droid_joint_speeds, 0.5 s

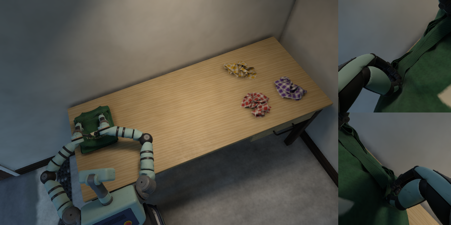R joints 106 48 -55 88 61 -91 90, 774 -99 865, 39 -1 -92, 92 -3 39, 7, tips 13 31 102, 17 49 104, 3 53 104. L joints 116 48 -69 84 64 -81 91, 780 65 864, 39 -1 -92, -92 3 -39, 0, tips 14 -36 101, 17 -46 102, 4 -51 103. Torso joints 36. Base. Camera -265 -349 2394, 50 -12 -86, -39 -92 -9

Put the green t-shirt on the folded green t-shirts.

[0.04, -0.13, -0.03, -0.41, -0.28, 0.40, -0.26, 1.00, -0.002, -0.015, 0.010, 0.001, 0.007, 0.004, -0.001, 0.000, 0.002, 0.02, -0.16, -0.06, -0.43, -0.25, 0.38, -0.21, 1.00, -0.006, 0.029, 0.016, 0.002, -0.016, 0.008, 0.000, -0.003, 0.003, -0.001, 0.000, 0.000, 0.000]
